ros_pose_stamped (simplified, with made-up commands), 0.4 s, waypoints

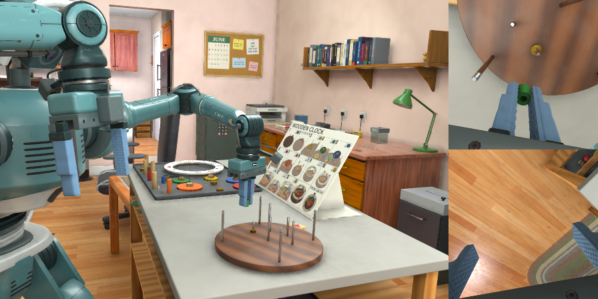R 364 -200 282, 12 1 -99, 0 100 0, 110. L 445 342 98, -1 0 -100, -42 -91 0, 14. Base. Camera 703 -668 424, -30 94 -17, 95 31 3
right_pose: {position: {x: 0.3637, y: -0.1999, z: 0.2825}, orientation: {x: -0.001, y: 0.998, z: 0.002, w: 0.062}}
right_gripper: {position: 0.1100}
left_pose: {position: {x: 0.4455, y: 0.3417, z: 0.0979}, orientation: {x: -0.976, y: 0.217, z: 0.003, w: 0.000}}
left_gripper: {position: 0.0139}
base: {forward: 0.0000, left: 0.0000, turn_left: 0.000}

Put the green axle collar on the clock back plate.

right_pose: {position: {x: 0.3634, y: -0.1993, z: 0.2828}, orientation: {x: -0.001, y: 0.998, z: 0.002, w: 0.062}}
left_pose: {position: {x: 0.4453, y: 0.3422, z: 0.0978}, orientation: {x: -0.976, y: 0.217, z: 0.002, w: 0.000}}
left_gripper: {position: 0.0003}
base: {forward: 0.0124, left: -0.0179, turn_left: -0.042}
